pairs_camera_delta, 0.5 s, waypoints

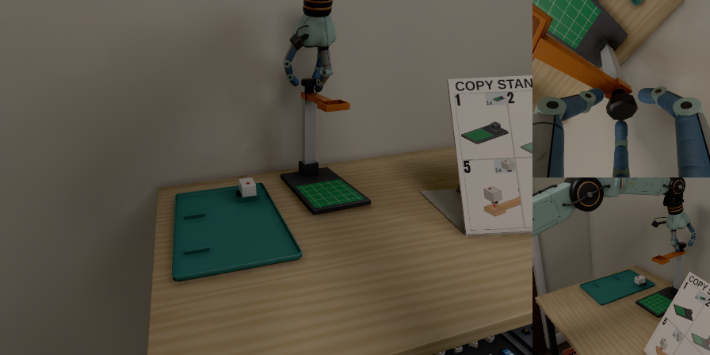R 104 -232 786, -1 75 66, -49 -58 65, 50, tips 0 -33 146, 28 16 146, -29 16 147. Base. Camera 355, -4 -92 -39

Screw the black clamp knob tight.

position x=+0 y=+1 z=+0 rotation rx=+0.1 ry=+2.0 rz=+1.6 grip=-11 thumb thumb_x=+0 thumb_y=+6 thumb_z=+0 index index_x=-4 index_y=-2 index_z=+0 middle middle_x=+6 middle_y=-3 middle_z=+0 | base forward=+0 left=+0 turn_left=+0.0
